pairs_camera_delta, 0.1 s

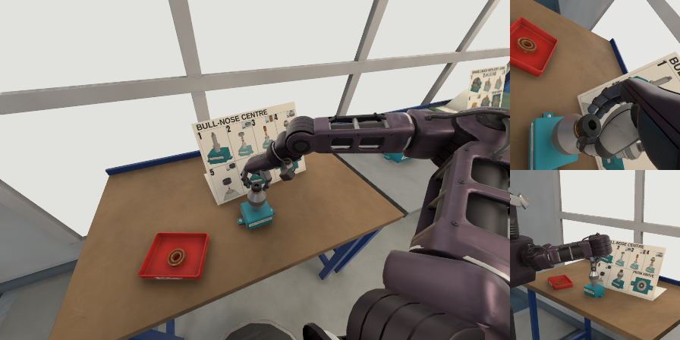R 5 45 490, 2 74 67, -93 -23 27, 34, tips 13 16 104, 20 62 105, 5 63 105, -8 34 55, -18 33 49. Base. Camera 527, 0 -74 -67

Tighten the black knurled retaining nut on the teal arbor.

position x=+0 y=+0 z=+1 rotation rx=-0.6 ry=-18.8 rz=-16.3 thumb thumb_x=+1 thumb_y=+1 thumb_z=+0 index index_x=+0 index_y=+0 index_z=+0 middle middle_x=+0 middle_y=-1 middle_z=+0 ring ring_x=+0 ring_y=+0 ring_z=+1 little little_x=+0 little_y=+0 little_z=+0 | base forward=+0 left=+0 turn_left=+0.0
